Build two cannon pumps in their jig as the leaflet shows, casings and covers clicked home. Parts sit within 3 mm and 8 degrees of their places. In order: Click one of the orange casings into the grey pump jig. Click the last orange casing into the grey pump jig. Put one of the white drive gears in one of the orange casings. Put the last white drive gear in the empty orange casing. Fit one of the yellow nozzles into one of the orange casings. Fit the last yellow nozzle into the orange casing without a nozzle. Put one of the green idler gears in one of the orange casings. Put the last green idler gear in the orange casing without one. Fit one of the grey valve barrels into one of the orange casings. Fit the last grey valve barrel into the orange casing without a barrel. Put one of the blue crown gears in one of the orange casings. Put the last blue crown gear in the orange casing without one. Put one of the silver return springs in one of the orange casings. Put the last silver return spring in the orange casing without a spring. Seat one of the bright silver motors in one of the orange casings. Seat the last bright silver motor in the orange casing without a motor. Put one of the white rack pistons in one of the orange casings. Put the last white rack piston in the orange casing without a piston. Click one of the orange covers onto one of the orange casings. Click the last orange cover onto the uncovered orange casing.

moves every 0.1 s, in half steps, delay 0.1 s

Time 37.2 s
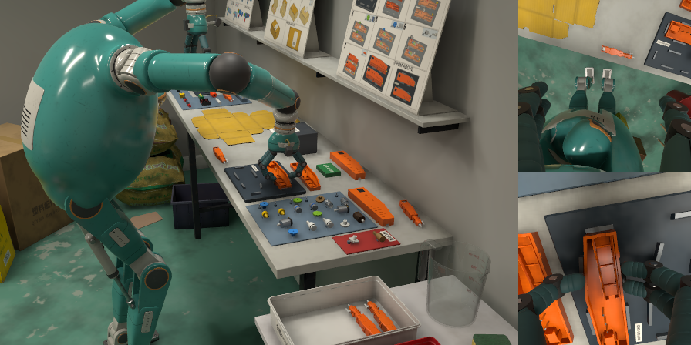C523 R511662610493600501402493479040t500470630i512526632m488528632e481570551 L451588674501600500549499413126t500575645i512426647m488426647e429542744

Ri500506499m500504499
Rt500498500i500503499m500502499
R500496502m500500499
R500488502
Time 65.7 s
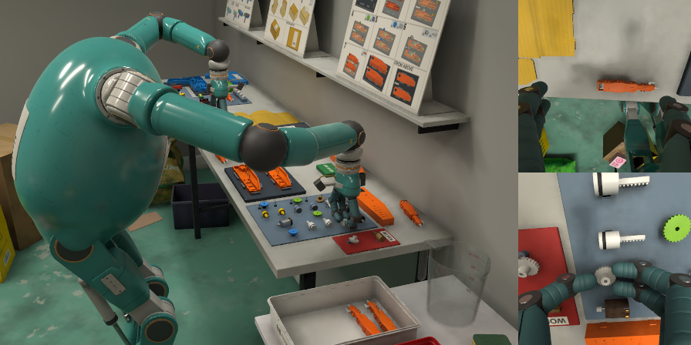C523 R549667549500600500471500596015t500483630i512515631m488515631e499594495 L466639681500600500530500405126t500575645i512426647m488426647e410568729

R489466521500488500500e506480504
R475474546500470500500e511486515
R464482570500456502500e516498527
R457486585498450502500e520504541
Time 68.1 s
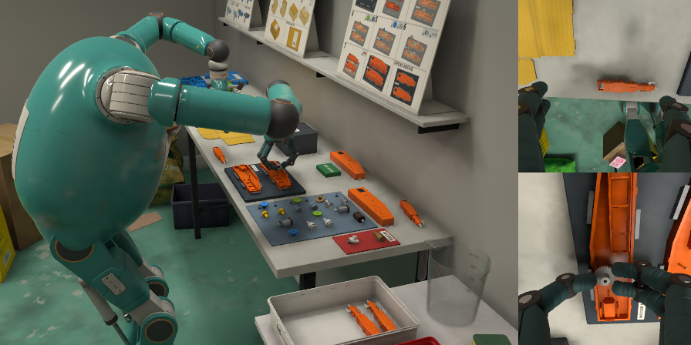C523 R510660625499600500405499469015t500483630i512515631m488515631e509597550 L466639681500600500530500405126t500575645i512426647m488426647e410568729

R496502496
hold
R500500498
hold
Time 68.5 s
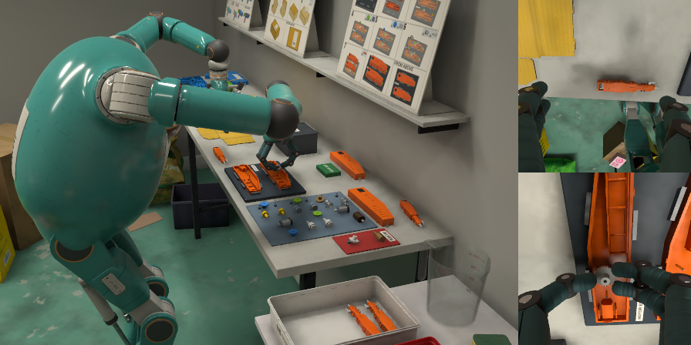C523 R509661625499600500405499469015t500483630i512515631m488515631e509597550 L466639681500600500530500405126t500575645i512426647m488426647e410568729

hold
R500500500498500498500
R500502500
R500504500
R500504500
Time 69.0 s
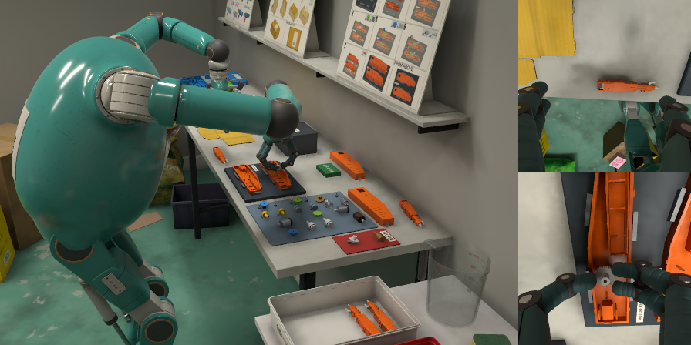C523 R509661625500600499405499469015t500483630i512515631m488515631e509597551 L466639681500600500530500405126t500575645i512426647m488426647e410568729

R500504500
R500506500
R500508500
R500506500
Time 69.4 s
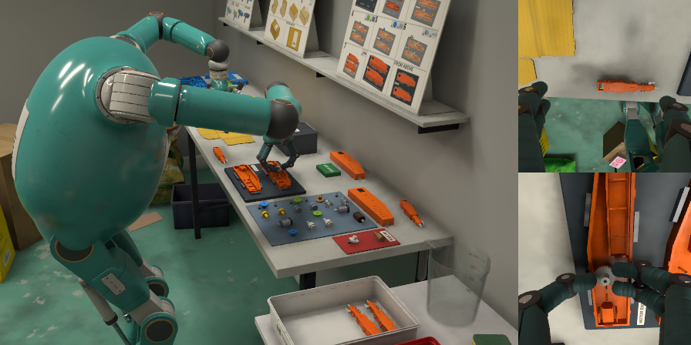C523 R509662625500600499405499469015t500483630i512515631m488515631e509598551 L466639681500600500530500405126t500575645i512426647m488426647e410568729

R500504500
hold
hold
hold
Rt500502499i500498499m500499500
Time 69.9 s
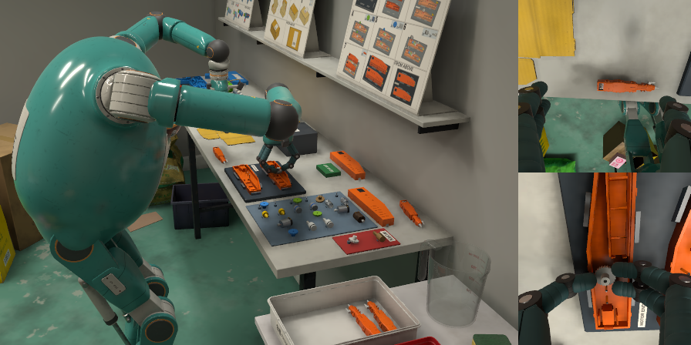C523 R509663625500600499405499469015t500483630i512515631m488515631e509598551 L466639681500600500530500405126t500575645i512426647m488426647e410568729

Rt500501500i500499500m500499500
Rt500498500i500502500m500502500
Rt500497500i500503500m500503500
Rt500497500i500504500m500504500
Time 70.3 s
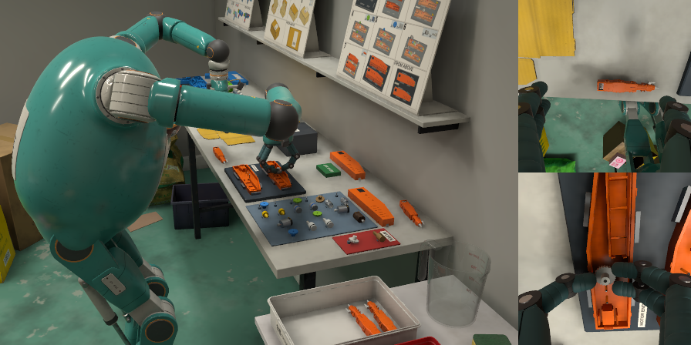C523 R509663625500600499405499469016t500482630i512516631m488516631e509598551 L466639681500600500530500405126t500575645i512426647m488426647e410568729

hold
hold
hold
R500496500
R500490500
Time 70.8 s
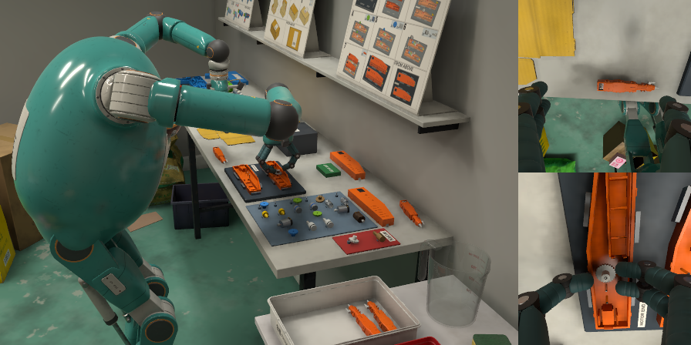C523 R509663625500600499405499469022t500480630i512519631m488519631e509598551 L466639681500600500530500405126t500575645i512426647m488426647e410568729

R502482494500508500500
R507476484500522500500
R516476467498546502500
R523484449498574504500
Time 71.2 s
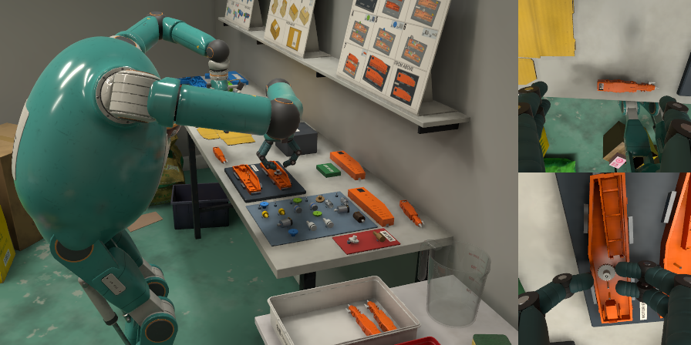C523 R511658622500600499402499480022t500480630i512519631m488519631e509597549 L466639681500600500530500405126t500575645i512426647m488426647e410568729

R526492436496590504500e507498444
R528496432494596502500e505496442
R530496432492598502500
R530498430492598502500
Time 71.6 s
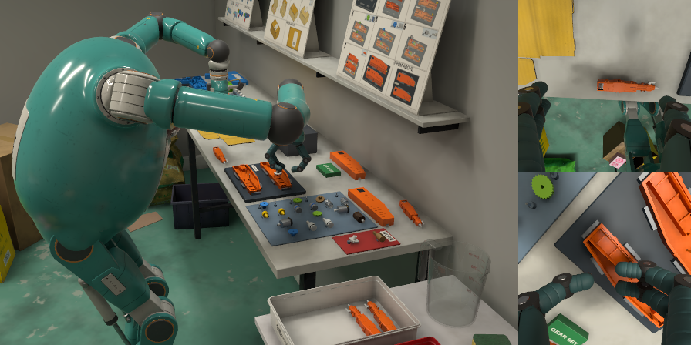C523 R516657609495600497411497546022t500480630i512519631m488519631e510596538 L466639681500600500530500405126t500575645i512426647m488426647e410568729

R530500430492598500500
R530500430490598501500
R530498432490598501500
R530500432488598501500
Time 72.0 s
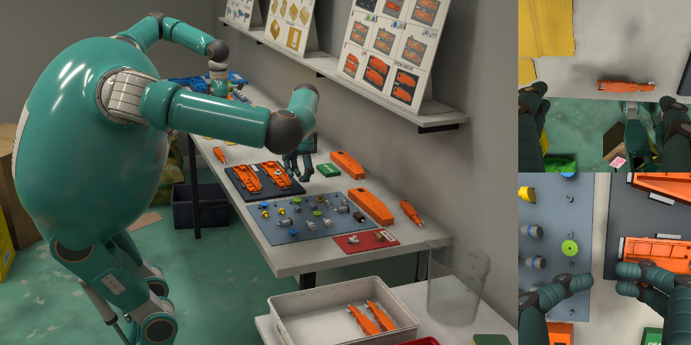C523 R523656593491599495466502594022t500480630i512519631m488519631e509597525 L466639681500600500530500405126t500575645i512426647m488426647e410568729

R530500432486598501500e491492454
R530500432486598499500e491488456
R530500430486596497500
R528502430484596499500
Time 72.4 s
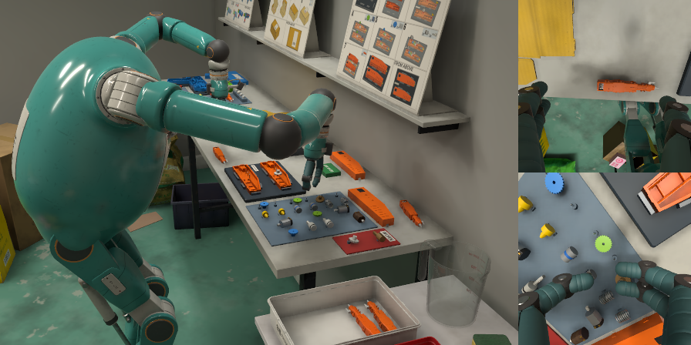C523 R529656578487599493538512592022t500480630i512519631m488519631e507596515 L466639681500600500530500405126t500575645i512426647m488426647e410568729

R530500432484598499500
R530500432482598497500
R530500430480596495500
R530502430480596495500
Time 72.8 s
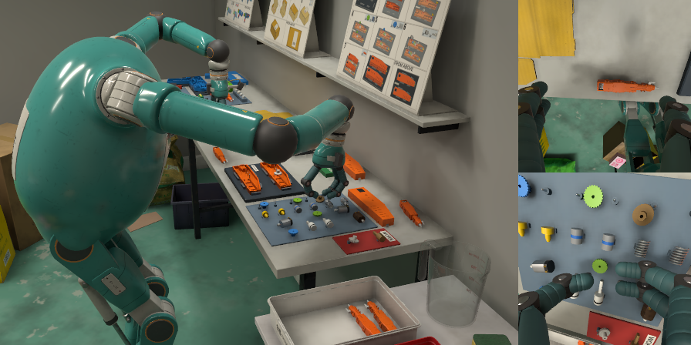C523 R536656563482598492589520541022t500480630i512519631m488519631e505595507 L466639681500600500530500405126t500575645i512426647m488426647e410568729

R530500432480596495500e493488476
R528502432478594495500e493486480
R530502430478594495500
R530502430476596493500
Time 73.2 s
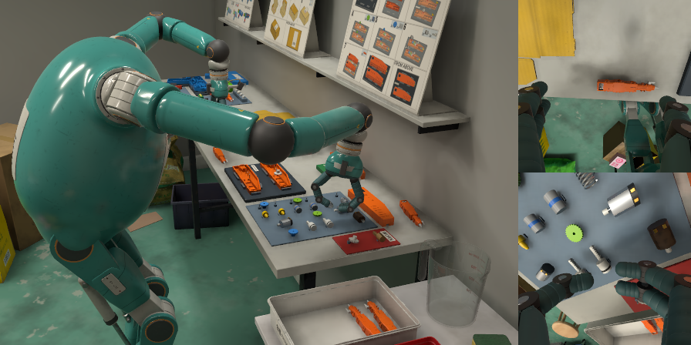C523 R542657548478597490593518469022t500480630i512519631m488519631e503593501 L466639681500600500530500405126t500575645i512426647m488426647e410568729

R528506432476594493500
R528508434476592493500
R525512442478580495500
R518516459482560497500
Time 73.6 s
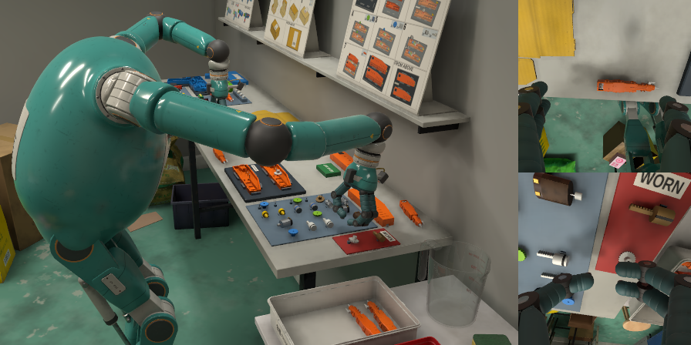C523 R549658533474596489550503414022t500480630i512519631m488519631e502593499 L466639681500600500530500405126t500575645i512426647m488426647e410568729

R511514477488536499500
R503506490494514498500
hold
R500500500
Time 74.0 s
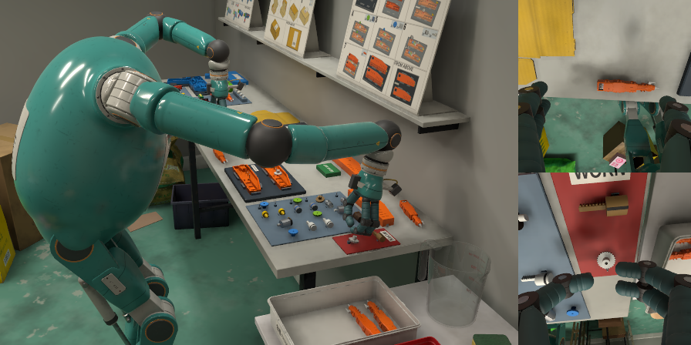C523 R551660529473595488529496404022t500480630i512519631m488519631e502594500 L466639681500600500530500405126t500575645i512426647m488426647e410568729

hold
R502508500
R506522498500498502500
R506532498498498502500
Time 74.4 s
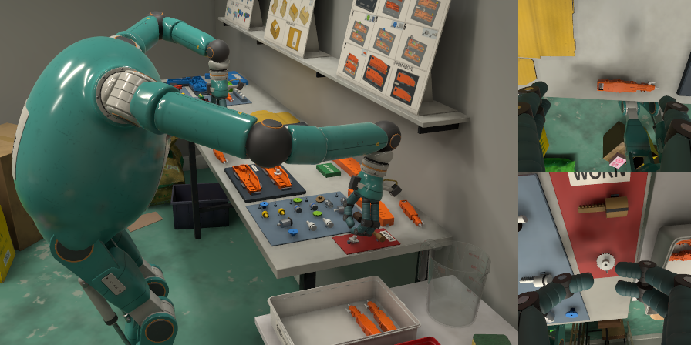C523 R551662529473595487530496405022t500480630i512519631m488519631e502594500 L466639681500600500530500405126t500575645i512426647m488426647e410568729

R502530500
R500520500500500500500
hold
hold
